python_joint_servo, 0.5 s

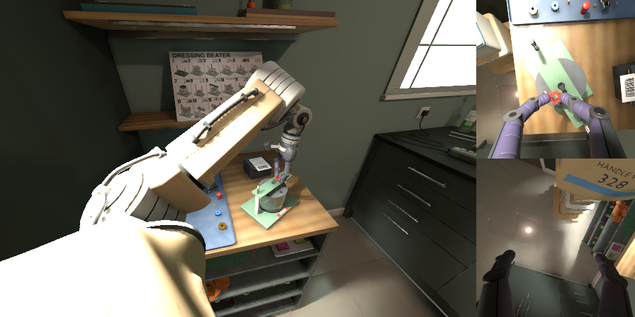R joints 170 19 -118 104 -84 71 68, 255 -203 426, 0 0 -100, 0 100 0, 126, tips 0 -74 146, 0 74 147. L joints 118 10 138 59 55 57 90, 457 467 167, -13 4 -99, 30 95 0, 15, tips 0 15 146, 0 -16 146. Torso joints 535. Base. Head 61 31. Camera 63 80 568, 42 75 -52, 87 -49 0
right.servo_j([2.967, 0.331, -2.062, 1.810, -1.468, 1.246, 1.191])
right.gripper.move(0.126)
right.move_thumb(0.000, -0.074, 0.146)
right.move_index(0.000, 0.074, 0.147)
left.servo_j([2.063, 0.170, 2.408, 1.022, 0.961, 0.999, 1.569])
left.gripper.move(0.015)
left.move_thumb(0.000, 0.015, 0.146)
left.move_index(0.000, -0.016, 0.146)
torso.move(0.535)
base.move(0.000, 0.000, 0.000)
head.move(1.060, 0.543)

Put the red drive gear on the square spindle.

left.servo_j([2.057, 0.155, 2.352, 1.056, 0.966, 0.945, 1.529])
left.gripper.move(0.000)
left.move_thumb(0.000, 0.011, 0.145)
left.move_index(0.000, -0.011, 0.144)
head.move(1.060, 0.540)
